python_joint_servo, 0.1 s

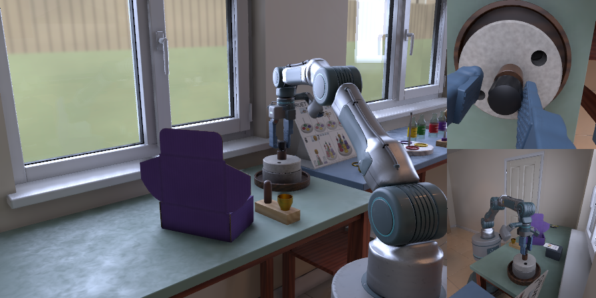R joints 8 48 48 0 84 171, 732 -99 150, 0 -1 -100, 3 -100 1, 39. Torso joints 10. Base. Camera -608 656 516, 91 -34 -24, -36 -93 -3
arm.servo_j([0.138, 0.832, 0.841, -0.005, 1.460, 2.979])
arm.gripper.move(0.039)
torso.move(0.010)
base.move(0.000, 0.000, 0.000)

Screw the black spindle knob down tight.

arm.servo_j([0.137, 0.836, 0.833, -0.004, 1.466, 2.945])
arm.gripper.move(0.045)
